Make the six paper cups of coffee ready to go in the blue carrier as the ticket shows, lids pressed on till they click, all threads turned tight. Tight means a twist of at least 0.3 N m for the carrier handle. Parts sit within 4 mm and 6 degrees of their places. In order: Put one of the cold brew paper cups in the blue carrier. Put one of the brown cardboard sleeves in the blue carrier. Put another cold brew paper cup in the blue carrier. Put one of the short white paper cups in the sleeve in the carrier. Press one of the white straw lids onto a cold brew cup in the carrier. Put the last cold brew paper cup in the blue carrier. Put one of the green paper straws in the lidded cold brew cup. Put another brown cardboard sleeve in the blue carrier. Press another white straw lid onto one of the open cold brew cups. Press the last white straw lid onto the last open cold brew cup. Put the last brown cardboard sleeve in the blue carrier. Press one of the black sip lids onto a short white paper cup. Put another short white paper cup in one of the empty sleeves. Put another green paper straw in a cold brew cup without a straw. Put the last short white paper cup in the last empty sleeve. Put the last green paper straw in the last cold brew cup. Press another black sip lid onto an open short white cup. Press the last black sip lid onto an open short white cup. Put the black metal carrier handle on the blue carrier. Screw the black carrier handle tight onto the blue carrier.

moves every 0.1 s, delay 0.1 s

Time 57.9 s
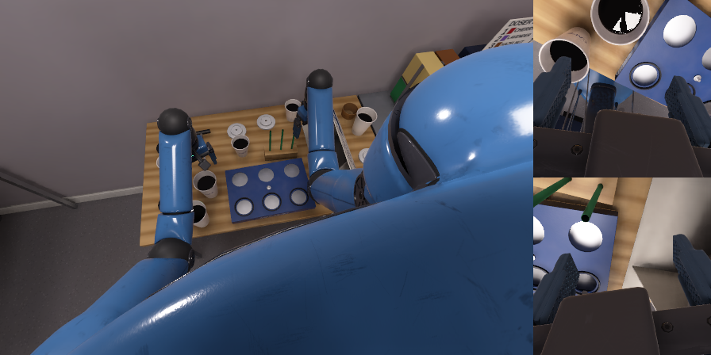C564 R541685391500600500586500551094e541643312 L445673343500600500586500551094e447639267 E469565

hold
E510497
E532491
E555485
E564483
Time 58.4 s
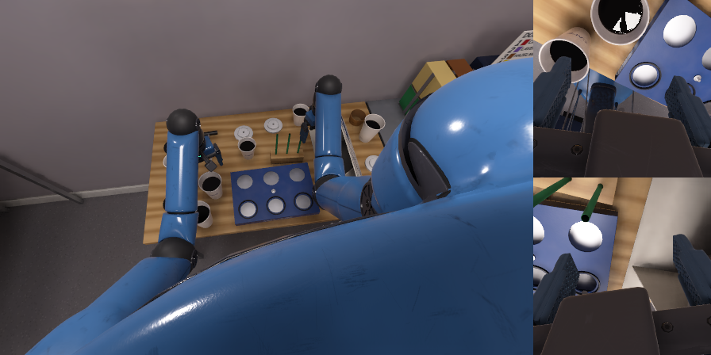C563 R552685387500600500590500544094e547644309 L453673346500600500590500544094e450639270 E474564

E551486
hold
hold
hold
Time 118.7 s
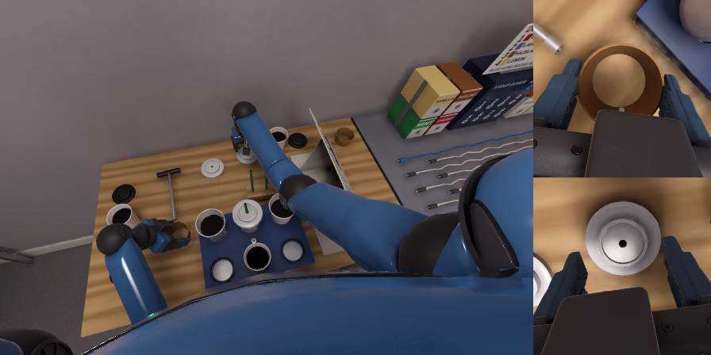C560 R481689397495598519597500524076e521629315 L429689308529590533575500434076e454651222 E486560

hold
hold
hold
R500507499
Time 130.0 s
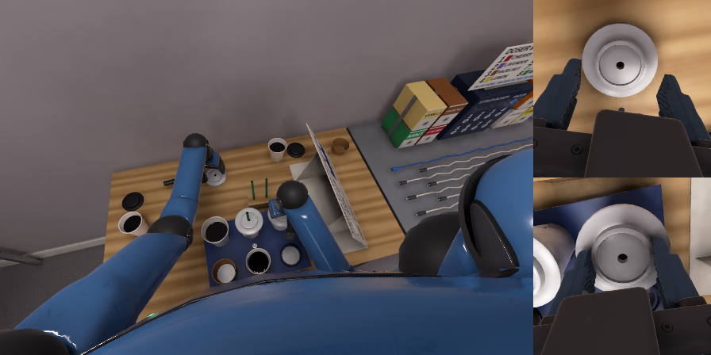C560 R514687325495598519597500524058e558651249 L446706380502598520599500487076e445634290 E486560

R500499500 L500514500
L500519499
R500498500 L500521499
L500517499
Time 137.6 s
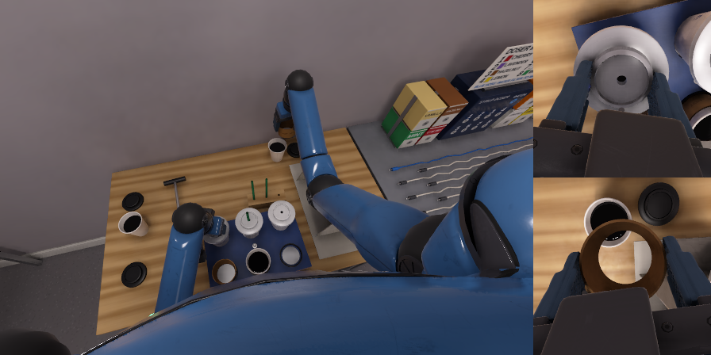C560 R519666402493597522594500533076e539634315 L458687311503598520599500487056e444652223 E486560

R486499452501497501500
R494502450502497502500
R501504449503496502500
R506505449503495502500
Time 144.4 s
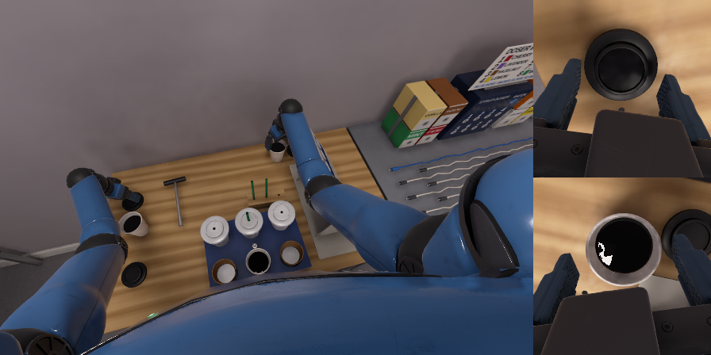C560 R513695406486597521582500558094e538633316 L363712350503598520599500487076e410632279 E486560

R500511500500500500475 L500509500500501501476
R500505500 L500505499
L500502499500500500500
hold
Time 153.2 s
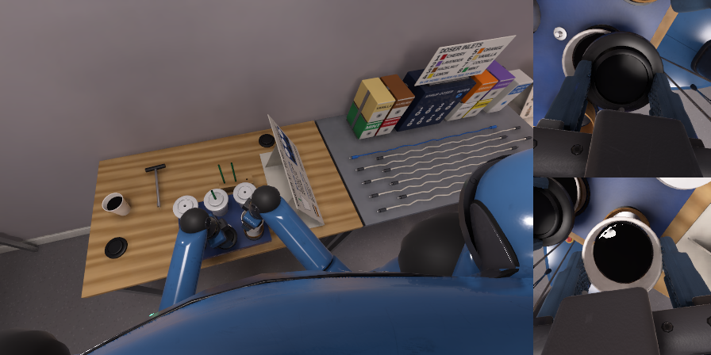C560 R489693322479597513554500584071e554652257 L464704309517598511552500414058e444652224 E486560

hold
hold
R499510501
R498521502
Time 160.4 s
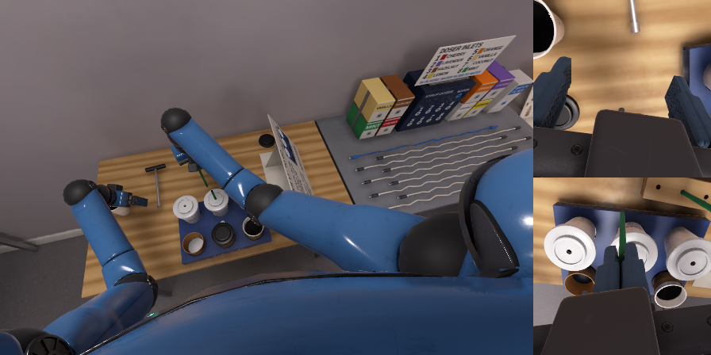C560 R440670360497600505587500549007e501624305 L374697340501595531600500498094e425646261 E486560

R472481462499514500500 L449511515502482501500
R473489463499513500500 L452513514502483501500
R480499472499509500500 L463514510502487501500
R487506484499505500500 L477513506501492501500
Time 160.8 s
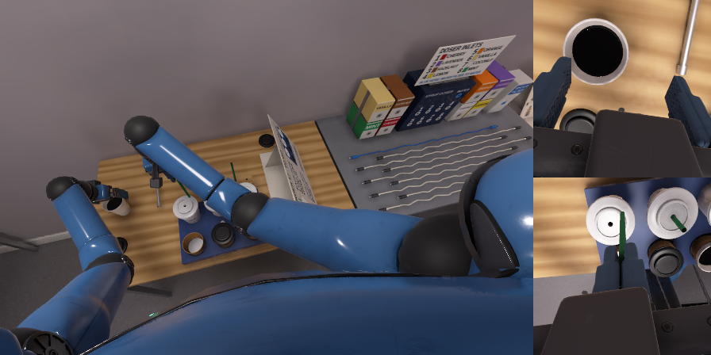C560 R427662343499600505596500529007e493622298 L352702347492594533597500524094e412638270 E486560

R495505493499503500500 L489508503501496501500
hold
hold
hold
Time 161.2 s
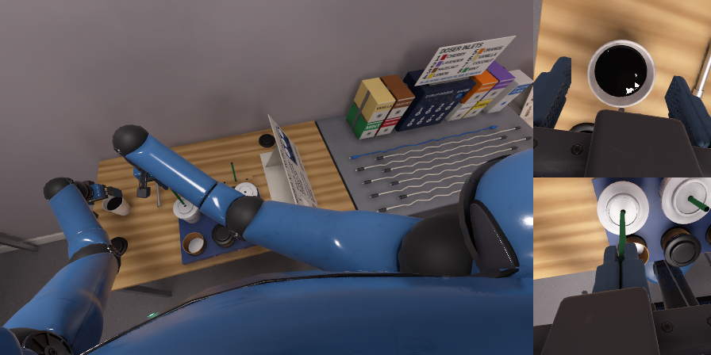C560 R424663339499600504597500524007e492621296 L345706348489594533595500531094e407634273 E486560

R500500499
hold
R499500499
L499500501
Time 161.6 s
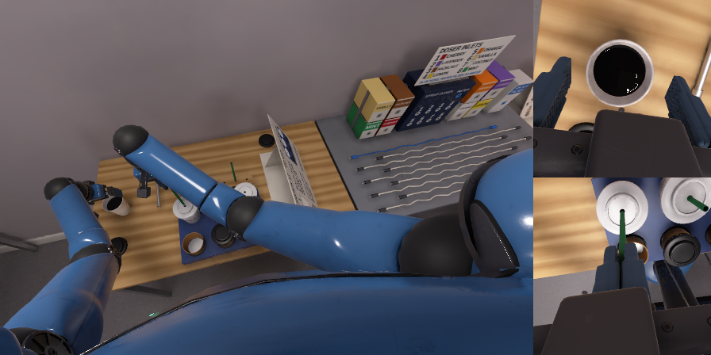C560 R424663339499600504597500524007e491621296 L345706348489594533595500531094e407634273 E486560

hold
hold
hold
R500501499 L502507499
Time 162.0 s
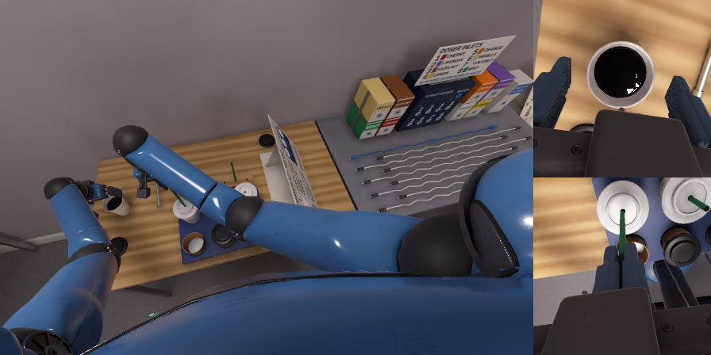C560 R424663339499600504597500524007e491621296 L345706349489594533595500531094e407634274 E486560

R500504499 L503515499
R501506499 L502520500
R501506500 L500520500
R500507501 L500516500
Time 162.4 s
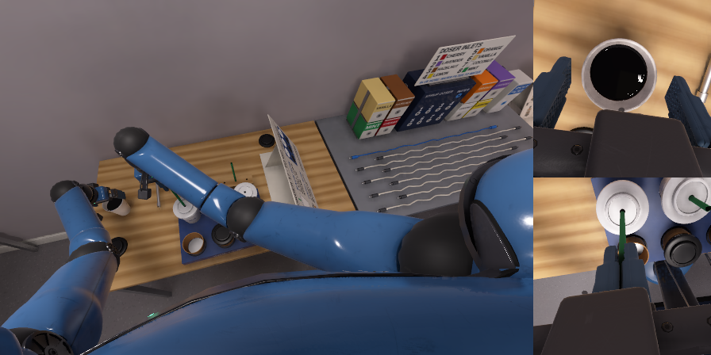C560 R424665338499600504597500524007e492622296 L346712349489594533595500531094e406633275 E486560

R500507500 L501510500500500500475
R500507499 L500504500
R500507499 L500502499
R500504500
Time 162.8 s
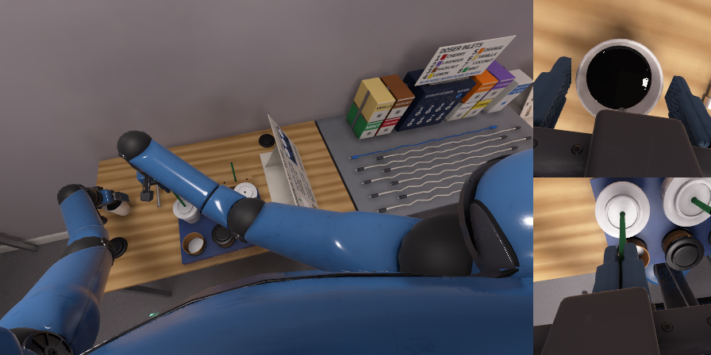C560 R424668338499600504597500524007e492622295 L346717348489594533595500531090e404631276 E486560

hold
hold
hold
hold
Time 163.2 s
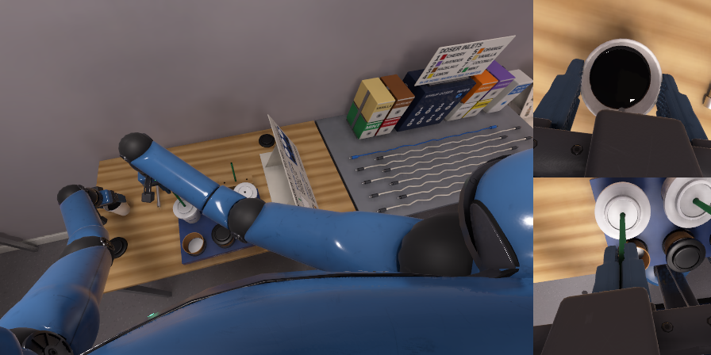C560 R424669339499600504597500524007e492622296 L346717348489594534595500531071e404631277 E486560

L501499500
L501494500
L502489499
L508486495
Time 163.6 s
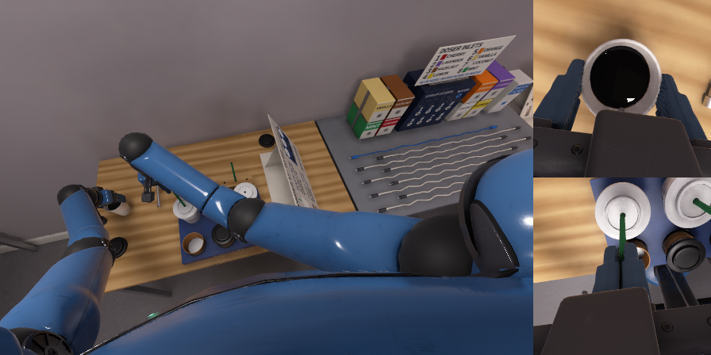C560 R424669338499600504597500524007e492622295 L346716348489594533595500531071e405631276 E486560

L516486490
L527488484500501500500
L535489479500502500500
L540490476500502500500
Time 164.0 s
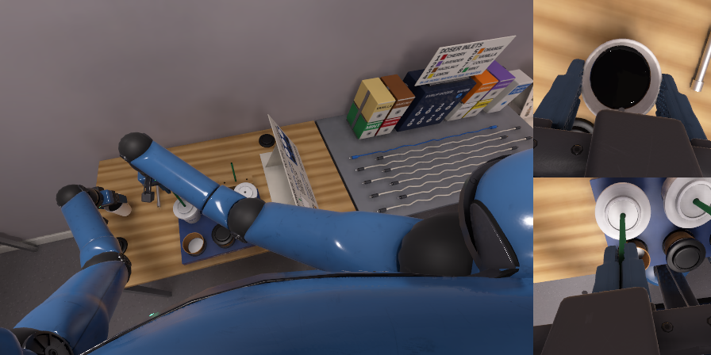C560 R424669338499600504597500524007e492622295 L353711344489594533595500531071e414640268 E486560

L541489475500502500500
L542489475
L542490475500502500500
L542491475
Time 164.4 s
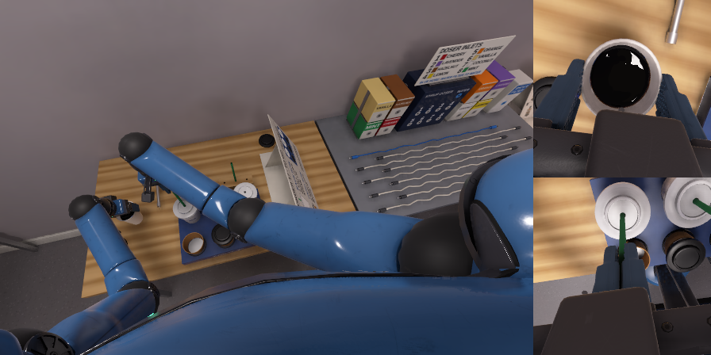C560 R424669338499600504597500524007e492622296 L371706333490594533596500528071e430649253 E486560

L541492475500502500500
L539494477
L534496480500502499500
L526498485
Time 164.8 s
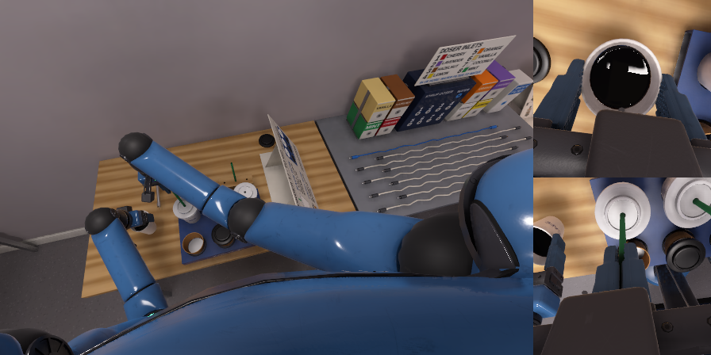C560 R424669338499600504597500524007e492622296 L389702322490594534597501526071e443652239 E486560

L517499490
R500500500 L508499496
hold
hold
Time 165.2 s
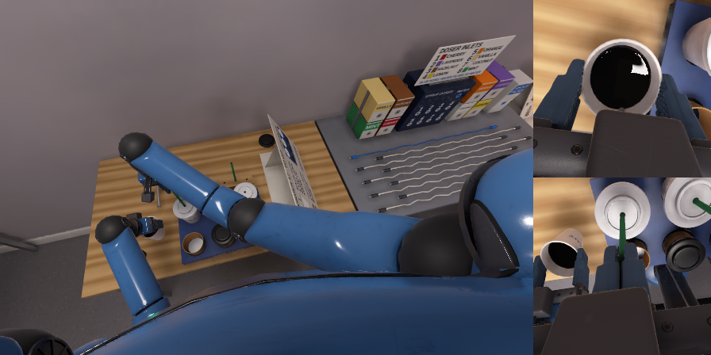C560 R424669339499600504597500524007e492622296 L397702318491594534597500525071e447652232 E486560

hold
hold
L501499499
R501499500
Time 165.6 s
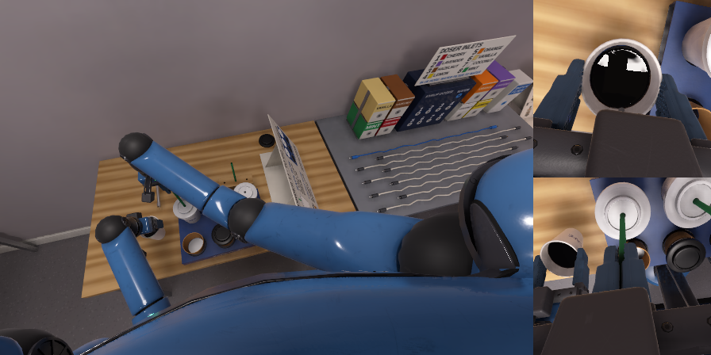C560 R424669338499600504597500524007e492622295 L397702318491594534597500525071e448652232 E486560

R502499500
hold
hold
hold
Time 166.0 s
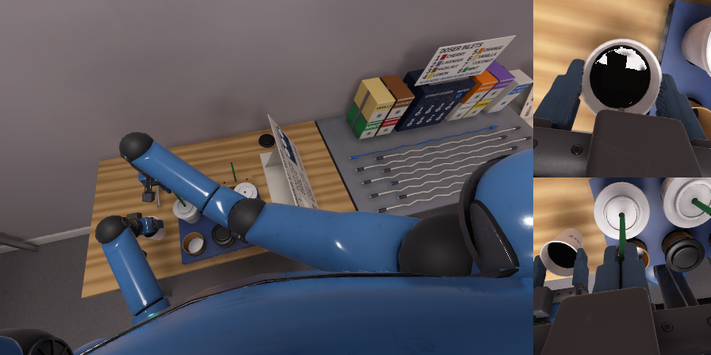C560 R424669339499600504597500524007e493623296 L397702317492594534597500525071e448652232 E486560

R499512500
R499526500
R499536500
R500541500
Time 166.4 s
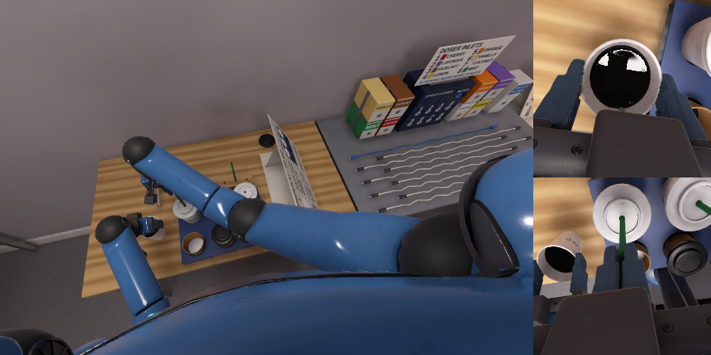C560 R424675339499600504597500524007e493623295 L397702317491594534597500525071e448652232 E486560

R500542499
R500538499
R500526500
R500514500500500501520
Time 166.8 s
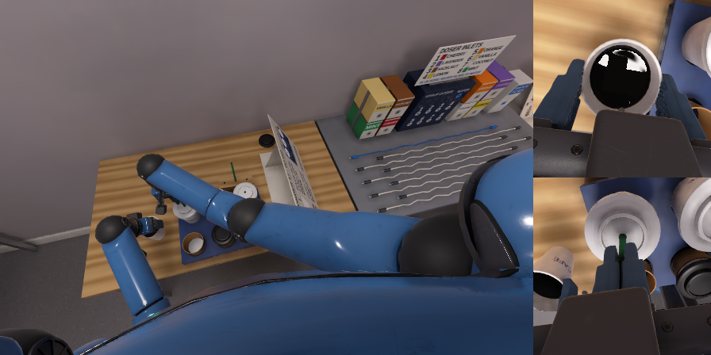C560 R424693338500600504597499524007e492622296 L397702317491594534597500525071e448652232 E486560

R500506500
R501503500
L500499500
hold
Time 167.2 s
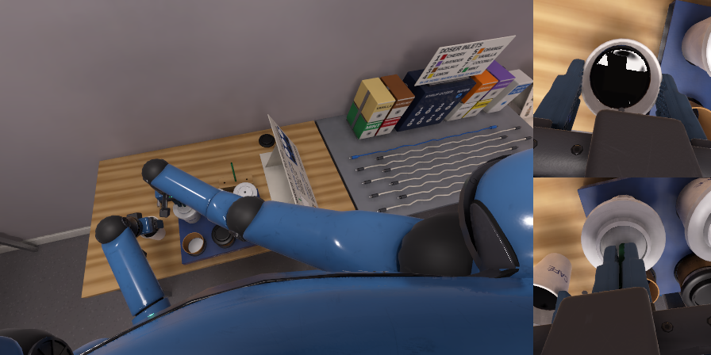C560 R424697339499600504597500524013e492621296 L397702317491594534597500525071e448652232 E486560

hold
R500498500
R500490500
R500480499 L501498499
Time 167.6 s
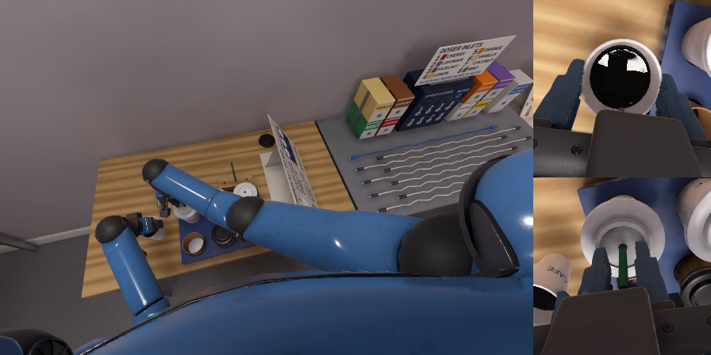C560 R424697339499600504597500524027e492621296 L397702318492594534597500525071e448652232 E486560

R500473499 L507495498
R501470500500500500504 L514492496
R504474503 L523487493
R508481507 L531483491
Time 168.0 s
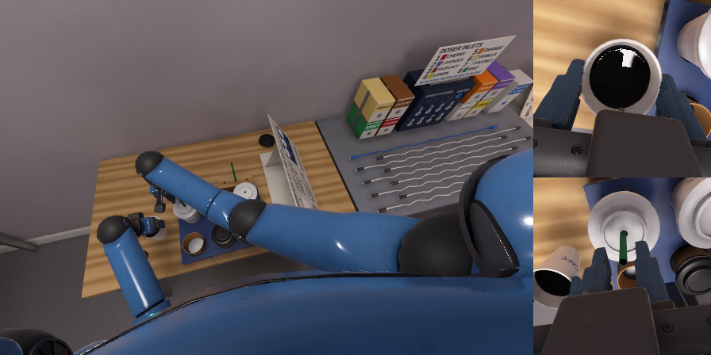C560 R424686339498600504597501524027e494624295 L400700317492594534597500525071e449652230 E486560

R518488516 L535481491501501500500
R528494525 L536482491
R535499531 L536488491
R537502533 L536494491500500500500
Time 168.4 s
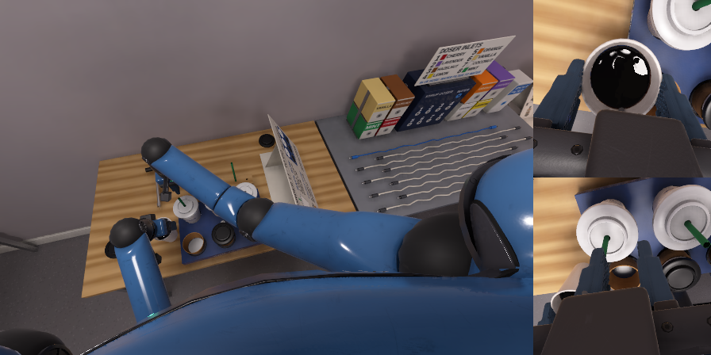C560 R432680346498600504597501524031e498626298 L414693313491594534597500524071e452651221 E486560

R537503533 L534498491
R536503533 L530500491
R536503533 L522503493
R536503532 L513506496
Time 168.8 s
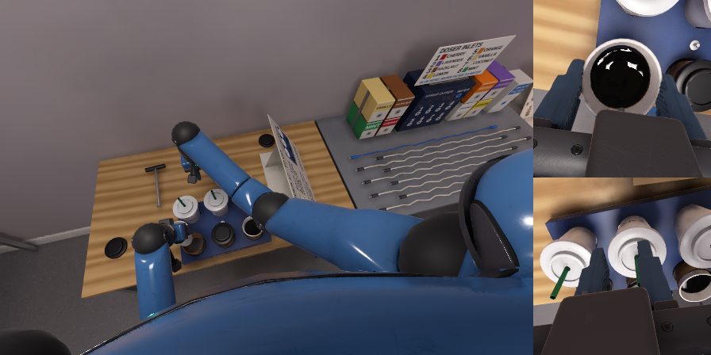C560 R448682360498600503597501524031e506629303 L429691309491594534597501524071e450649211 E486560

R535501531
R532501529 L501501500
R524504522
R514507513
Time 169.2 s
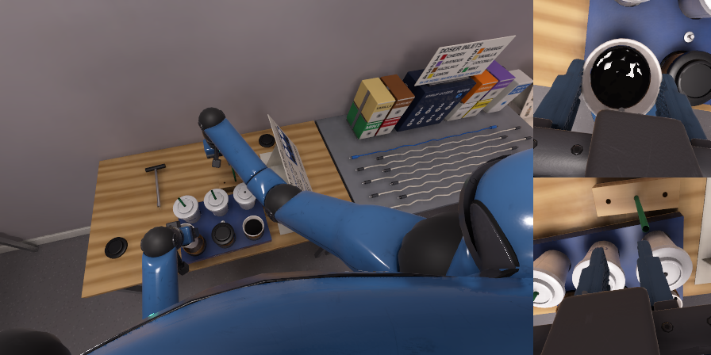C560 R463683374498600503597501524031e513629309 L432693308491594534597500524071e450649209 E486560

R506505505
hold
hold
hold
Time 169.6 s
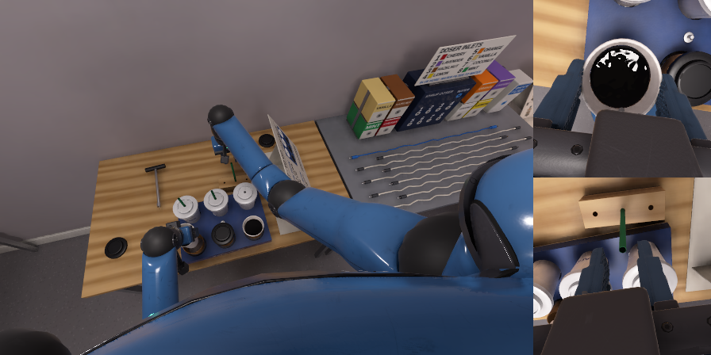C560 R467685377499600504597501524031e515629310 L432693308491594534597500524071e450649209 E486560

hold
hold
L501499500
L501499500
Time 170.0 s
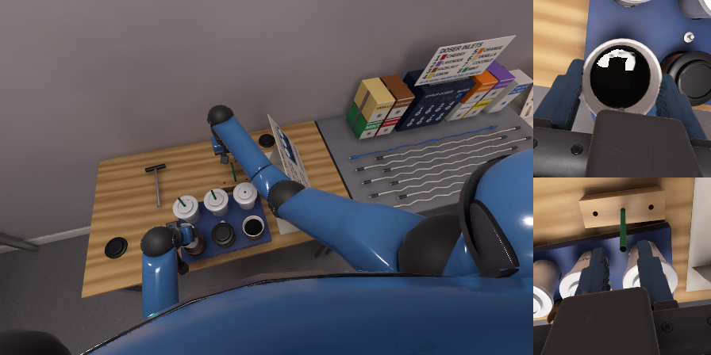C560 R467685377499600504597500524031e515629310 L432693308491594534597500524071e450649209 E486560

L501498500
hold
hold
hold
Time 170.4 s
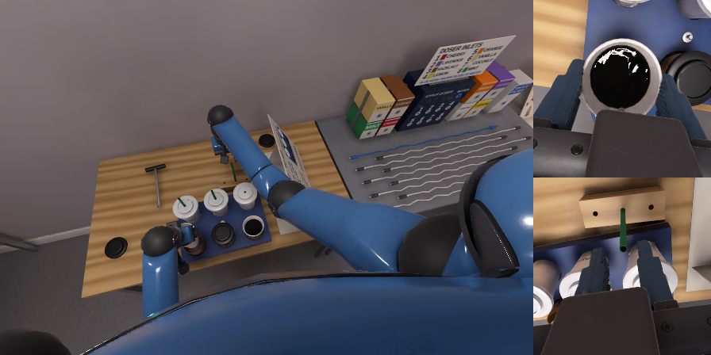C560 R467685377499600504597500524031e515629310 L433693308491594534597500524071e449649209 E486560

hold
hold
hold
hold
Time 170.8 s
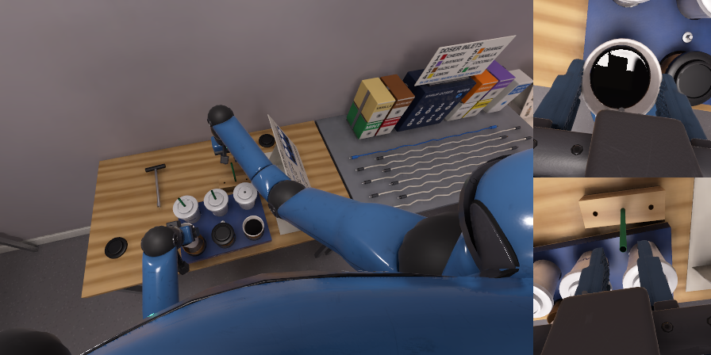C560 R467685377499600504597500524031e515629310 L433693308491594534597500524071e449649209 E486560

R500510499 L499510501
R500521499500499499500 L498522502
R500527500 L499529502
R500528500501500500500 L500531501
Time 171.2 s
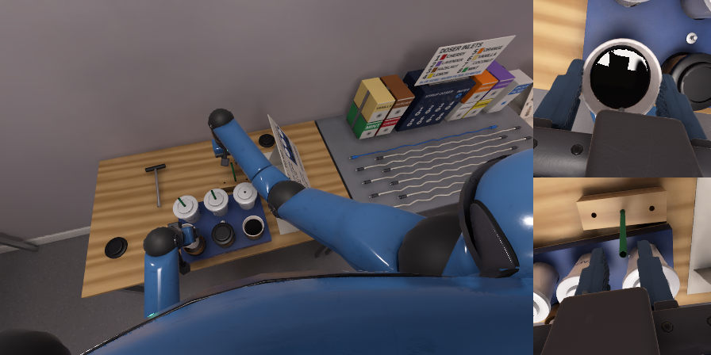C560 R467689377499600503597500525031e514629311 L432698309491594534597500524071e450649210 E486560

R500523500 L500532500
R500514500500500500470 L500530499
R500506500 L500521499
R501502500 L501513499500500500518
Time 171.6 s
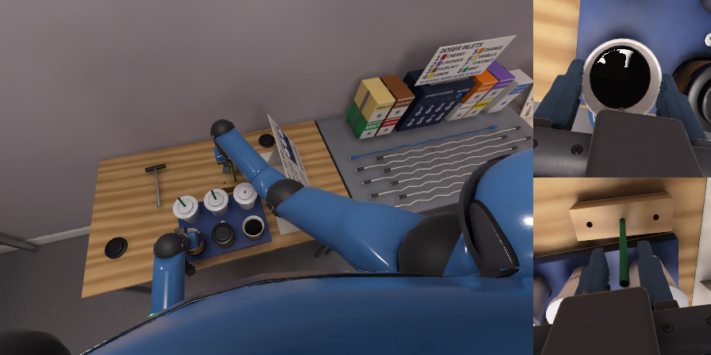C560 R467699377500600504597499525031e514628311 L432712309491594534597500524071e450649210 E486560

R501501499 L501506499
L500502499
hold
L500501500
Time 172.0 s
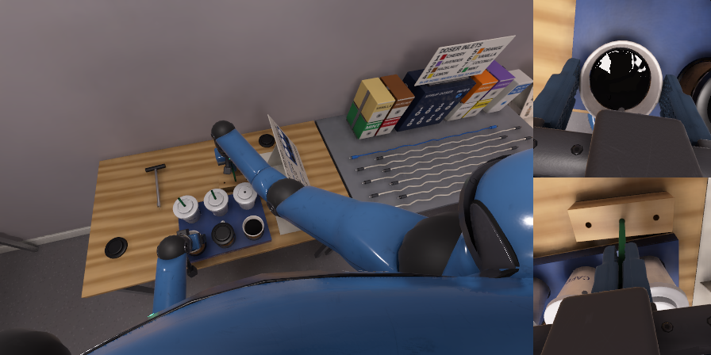C560 R467700377500600504597499525008e514628311 L432716309491594534597500524086e449649211 E486560

hold
R500498501 L500499500
R500491500 L500493500
R500482500 L500487499500500500488
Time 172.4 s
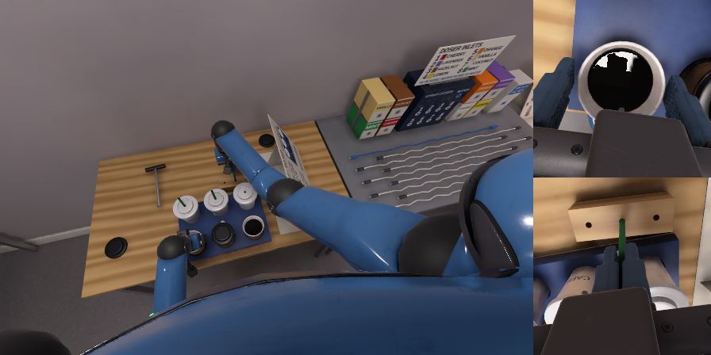C560 R467700377500600504597499525007e514628311 L432716309491594534597500524089e449649210 E486560

R500474500 L500483498
R500469499 L499482498
R498470498500502500500 L498483498
R495474497500505500500 L497485498
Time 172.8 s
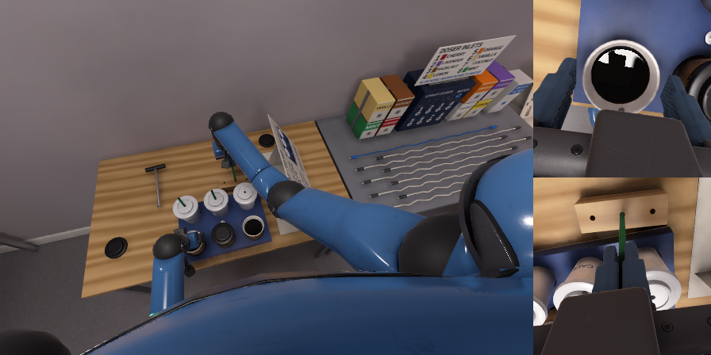C560 R467689377499600504597500525007e514629310 L432709308491594534597500524077e450649209 E486560

R490475495500509500500 L498491499
R485475492499513500500
R481472489499515500500
R480469488499516500500
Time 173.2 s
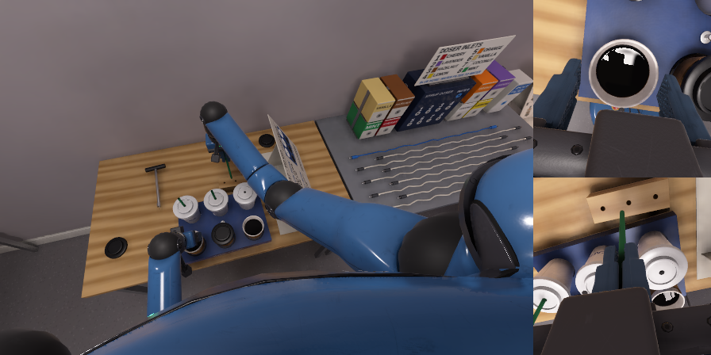C560 R463678375500600504599500511007e512628310 L431705308491594534597500524077e450648209 E486560

R480469488499516500500 L500500499
R481471489499516500500
R485478491499513500500
R489484494500508500500
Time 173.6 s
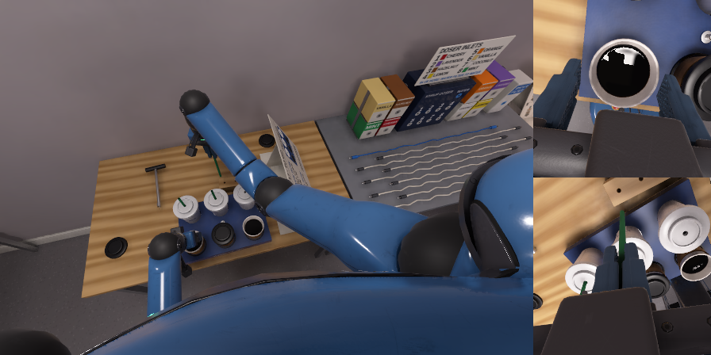C560 R454665370501600503599500487007e506624310 L431705308491594534597500524077e450648209 E486560

R494492497500504500500
hold
hold
hold
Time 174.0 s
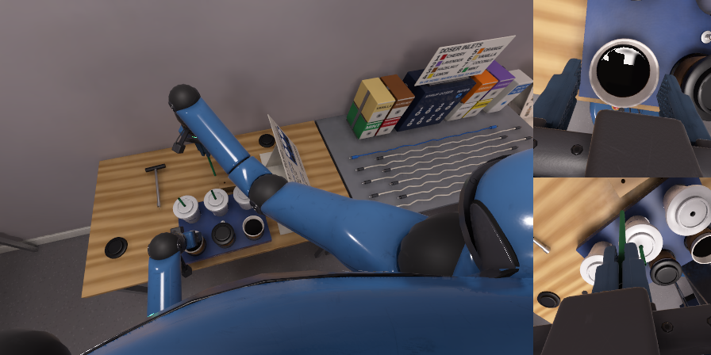C560 R451660368501600503598500479007e504622310 L431705308491594534597500524077e450648209 E486560

hold
hold
hold
hold
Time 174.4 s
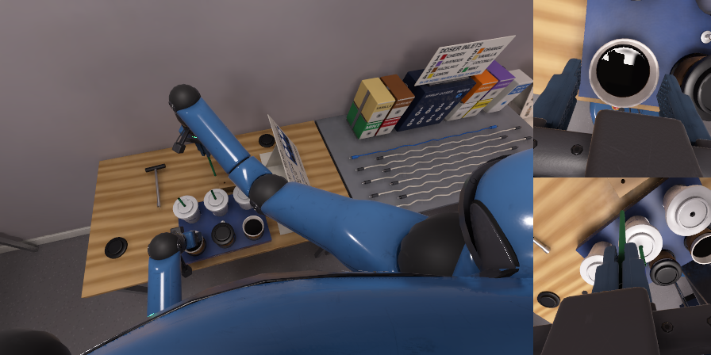C560 R451660368501600502598500479007e504622310 L431705308491594534597500524077e450648209 E486560

B499498500
B493491500
B485482500
R504497498 L503498498 B478474500
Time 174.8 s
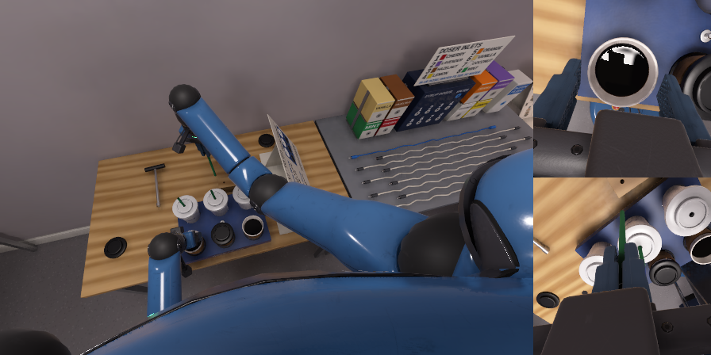C560 R452661368501600502598499479007e505622310 L432706307492594534597500524077e452648208 E486560

B474468501
B472465501
B473467500
B477472500
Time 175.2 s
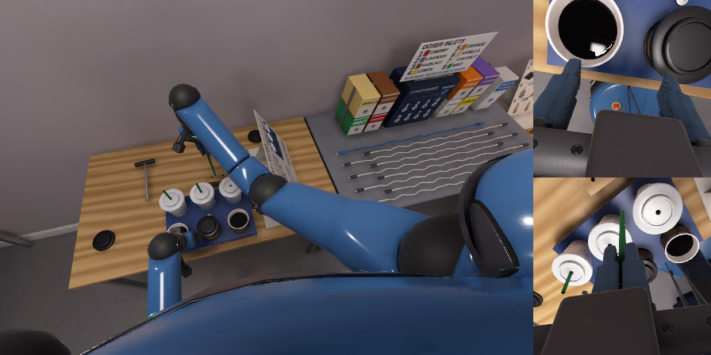C560 R451660368501600503598500479007e503622311 L431705308491594534597500524077e450648209 E486560

L496502502 B483479500
B490488500
hold
hold
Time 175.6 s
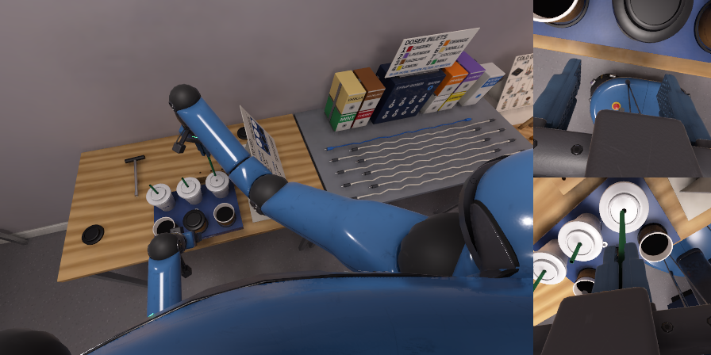C560 R450660368500600503598500479007e502622311 L430705308491593534597501524077e449648209 E486560

hold
hold
hold
hold
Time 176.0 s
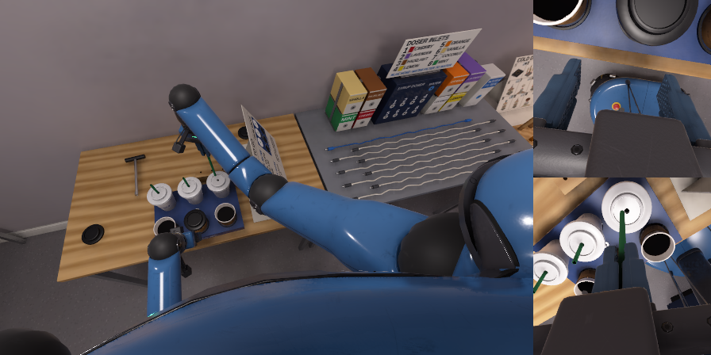C560 R451660368501600502598499479007e505622310 L432706307492594534597500524077e451648208 E486560

hold
hold
hold
hold
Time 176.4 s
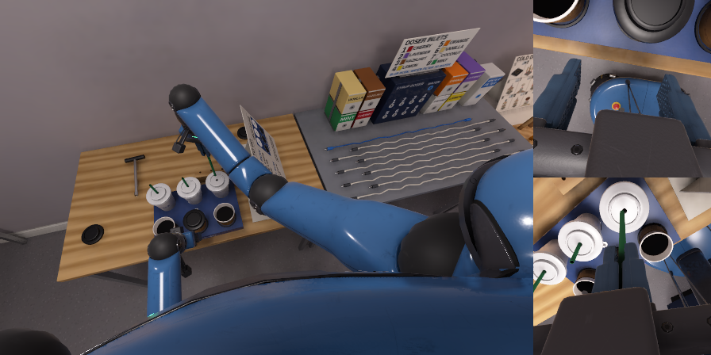C560 R451660368501600503598500479007e503622311 L431705308491594534597500524077e450648209 E486560

R501503498500502500500 L498495509
R502505496501504500500 L497489520
R502507495501504500500 L495483533
R502507496501504500500 L492480540499500500500
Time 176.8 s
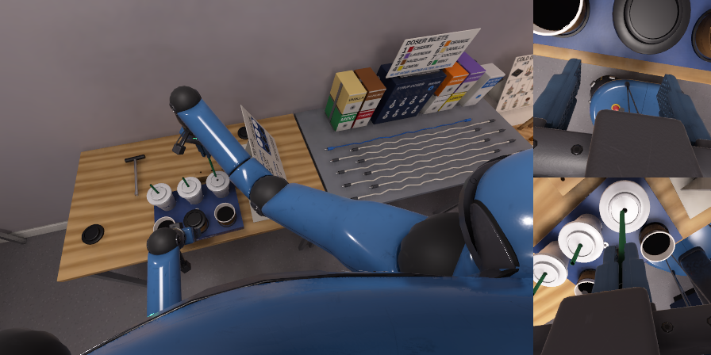C560 R451661368501600503597500476007e504623310 L430703312491594534597500524077e450650213 E486560

R501505498 L492482535
L495487525
L498493513
L499497503
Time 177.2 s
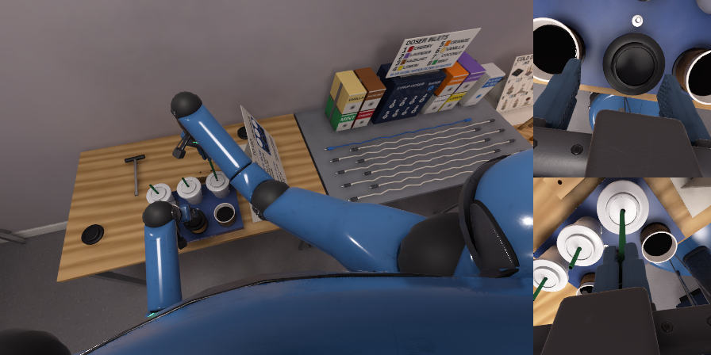C560 R452663366501600504596500473007e505624308 L427696326492594533597500524077e447652228 E486560

hold
hold
hold
hold
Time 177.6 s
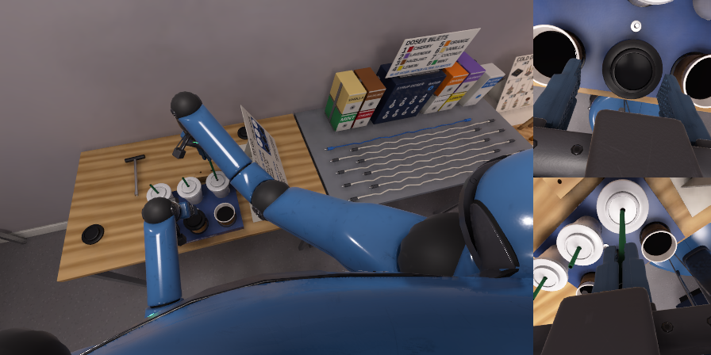C560 R452663366501600504596500473007e505624308 L427695327491594534597500524077e446652230 E486560

L500501501
R500500501
R500500500 L501500500
hold
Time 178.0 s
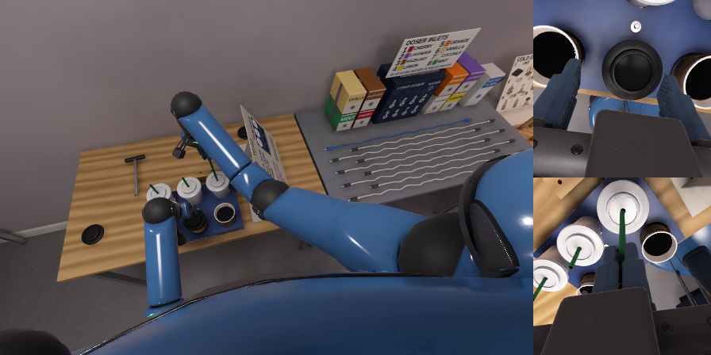C560 R452663366501600504596500473007e505624308 L427695327492594533597500524077e447652230 E486560

hold
hold
R501502500
R501504499
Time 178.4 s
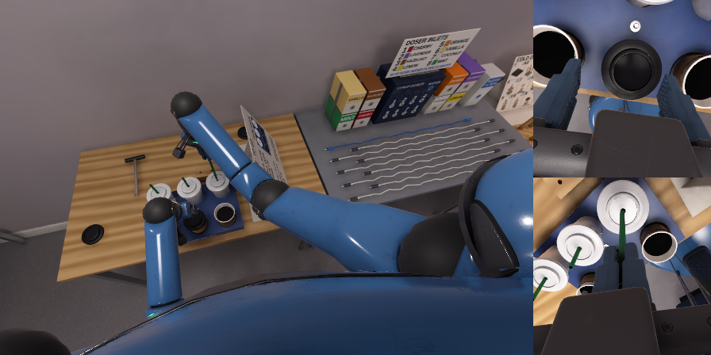C560 R452663366501600504596500473007e505624308 L427695328491594534597500524077e447652230 E486560

R501505499
R501506499
R501507499
R500508500
